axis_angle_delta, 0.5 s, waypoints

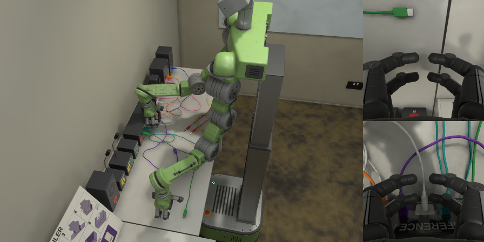R 497 -27 894, -21 0 -98, 0 100 1, 17, tips 19 -17 131, 18 16 131, -18 16 130, -18 -17 130. L 275 544 925, 0 0 -100, -1 100 0, 13, tips 19 15 130, 18 -15 131, -18 -15 130, -18 15 131. Base. Camera -31 1261 2249, 20 -69 -70, -97 -24 -4

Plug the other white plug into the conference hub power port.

right position: -1.1 0.3 2.0; rotation: 0.86 0.30 0.41 0.3; gripper: 1.4; thumb: 0.0 0.0 0.0; index: 0.0 -0.1 0.0; middle: 0.0 -0.1 0.0; ring: 0.0 0.2 0.0
left position: 0.0 0.0 0.0; gripper: 1.4; thumb: 0.0 0.0 0.0; index: 0.0 0.0 0.0; middle: 0.0 0.0 0.0; ring: 0.0 0.0 0.0
base: 0.0 0.0 0.0
